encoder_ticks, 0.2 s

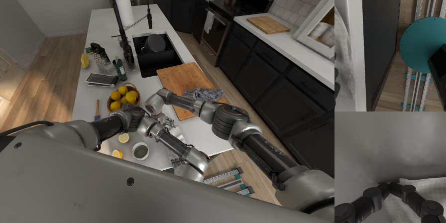R joints 60 -15 -94 51 -115 81 -51, 443 153 19, -3 -9 -100, 51 -86 6, 0, tips 0 -9 145, 23 91 138, 0 5 147, -23 92 138. L joints 48 2 -106 107 -141 97 -39, 217 -27 3, 16 9 -98, -86 -48 -19, 126, tips 0 75 145, 23 -74 146, 0 -74 147, -23 -74 146. Torso joints 919. Base. Head 15 56. Camera 117 18 723, 54 14 -83, 26 -97 0
2735,1882,979,2629,735,2966,1473,0,0,-9,145,23,91,138,0,5,147,-23,92,138,2598,2067,841,3267,442,3154,1603,126,0,75,145,23,-74,146,0,-74,147,-23,-74,146,919,0,0,2048,2218,2686

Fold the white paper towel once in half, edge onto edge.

2739,1876,975,2618,722,2949,1473,0,0,-6,144,23,96,135,0,-3,144,-23,92,138,2598,2075,844,3265,448,3141,1595,126,0,76,145,23,-71,148,0,-72,147,-23,-71,148,918,0,0,2048,2218,2686
